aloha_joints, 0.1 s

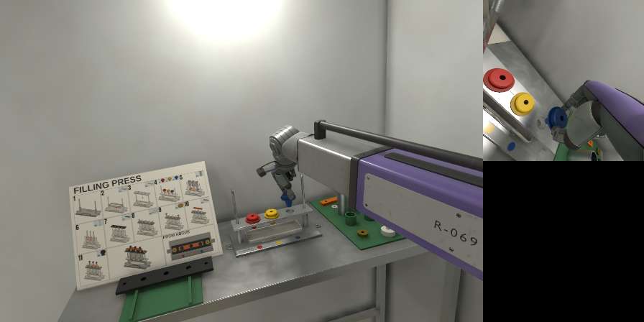R joints -15 95 136 -20 -60 10, 758 135 1000, 2 -24 -97, 100 9 0, 12, tips 15 26 122, 15 72 123, 7 33 70, -8 29 64, -17 31 57. Torso joints 650. Base. Camera 8 356 1366, 95 -12 -29, -16 -98 -14
[-0.261, 1.651, 0.136, -0.345, -1.054, 0.168, 0.13, 0.015, 0.026, 0.122, 0.015, 0.072, 0.123, 0.007, 0.033, 0.070, -0.008, 0.029, 0.064, -0.017, 0.031, 0.057, 0.650, 0.000, 0.000, 0.000]

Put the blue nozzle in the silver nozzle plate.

[-0.260, 1.636, 0.135, -0.345, -1.039, 0.173, 0.00, 0.016, 0.039, 0.118, 0.017, 0.059, 0.121, 0.007, 0.033, 0.070, -0.008, 0.029, 0.063, -0.017, 0.031, 0.058, 0.650, 0.000, 0.000, 0.000]
